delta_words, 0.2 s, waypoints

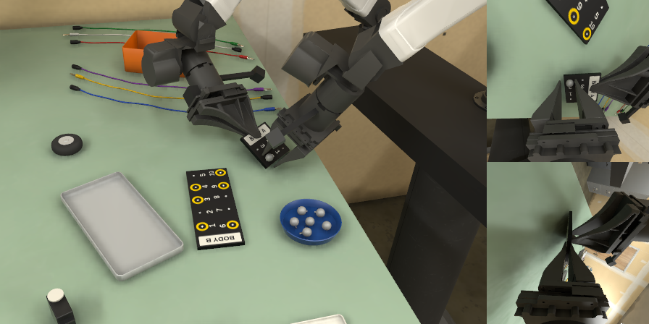R 36 528 783, 46 50 -73, 40 -86 -33, 5. L 67 539 728, -40 86 32, -69 -51 51, 26. Camera 563, 2 60 80, 100 -3 0

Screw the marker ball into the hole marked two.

R right 0 close 5 L left 3 up 2 tipaway 8 ccw 16 tipright 6
